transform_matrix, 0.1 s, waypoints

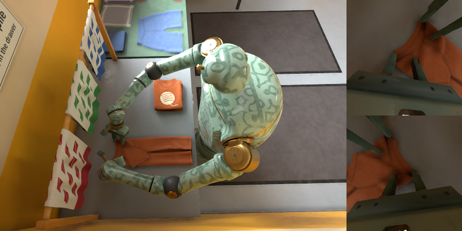R 618 9 832, 16 40 -90, 87 -48 -6, 39. L 631 116 830, 8 -41 -91, -95 -31 6, 40. Base. Camera 345 369 1896, -4 -41 -91, -99 12 -1
right matrix: 0.460 0.874 0.158 0.618 0.779 -0.483 0.400 0.009 0.426 -0.062 -0.903 0.832; gripper: 0.039
left matrix: 0.308 -0.948 0.079 0.631 -0.855 -0.313 -0.414 0.116 0.417 0.060 -0.907 0.830; gripper: 0.040
base: 0.000 0.000 0.000

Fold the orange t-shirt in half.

right matrix: 0.460 0.874 0.158 0.618 0.779 -0.483 0.401 0.011 0.427 -0.062 -0.902 0.826
left matrix: 0.311 -0.947 0.079 0.631 -0.854 -0.315 -0.413 0.114 0.416 0.061 -0.907 0.824
base: 0.000 -0.001 0.001
